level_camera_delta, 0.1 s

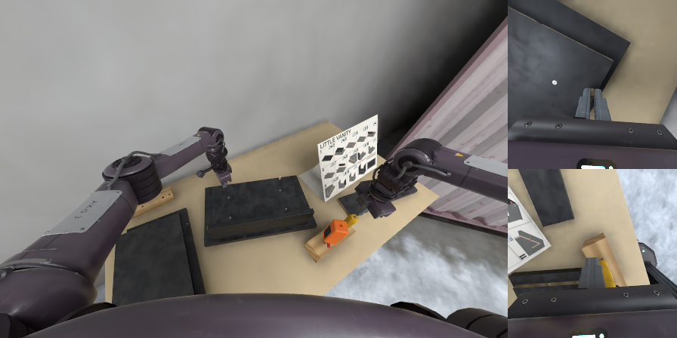R 378 566 271, 0 100 0, 17 0 -98, 0. L -145 673 469, 0 100 0, -51 -1 86, 6. Base. Head 0 50. Camera 1502, 0 77 64, 100 0 0

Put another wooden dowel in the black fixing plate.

R500500500500500500501 L498508500500501500511 B500500500
